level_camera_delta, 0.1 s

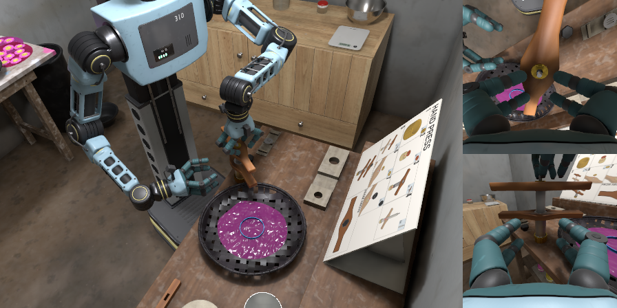R -139 859 745, 92 0 39, 39 0 -92, 56, tips 19 -36 131, 19 36 131, -19 36 131, -19 -36 131. L -34 785 768, -1 100 0, 83 0 56, 33, tips 19 25 109, 19 -25 110, -19 -24 109, -19 24 109. Base. Camera 1745, -6 72 69, 100 8 0

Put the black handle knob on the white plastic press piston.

R500500500500500500501t500500500i500500500m500500500r500500500 L500489500500500500501t500501500i500500500m500500500r500500500 B500500500
